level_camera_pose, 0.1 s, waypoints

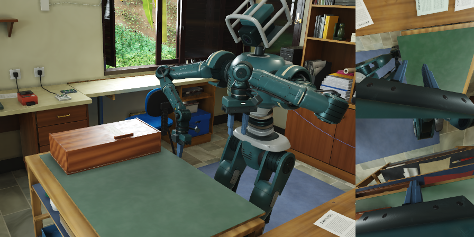R 32 750 1634, -7 100 -5, 58 0 -81, 0. L 218 426 1140, 0 100 0, -96 0 -27, 38. Base. Camera 764, 1 32 95, 100 -3 0
R508688658493600495558500419000 L555607535500600500404500473038 B500500500

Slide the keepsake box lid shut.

R504687656490599493557500418000 L554607535500600500404500473038
